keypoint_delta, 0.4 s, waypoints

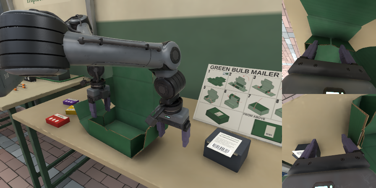R 102 355 492, 12 98 17, -79 -1 62, 80. L -198 369 723, -1 100 -1, 62 1 78, 71. Base. Camera 458, -1 37 93, 100 3 0

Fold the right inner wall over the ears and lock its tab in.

R489495509498500499498499499 L501507501498499498503501505 B500500500
